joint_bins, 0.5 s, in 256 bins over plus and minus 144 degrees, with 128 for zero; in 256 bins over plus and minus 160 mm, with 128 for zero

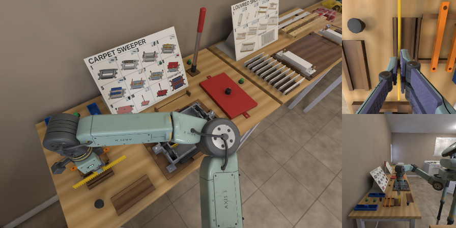R joints 22 114 -79 101 -64 96 -27, 619 261 94, 0 0 -100, 94 34 0, 3. Torso joints 579. Base. Camera 371 85 694, 55 -17 -82, -26 -96 2

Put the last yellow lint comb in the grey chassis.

140 126 131 125 126 132 114 0 128 128 128 128
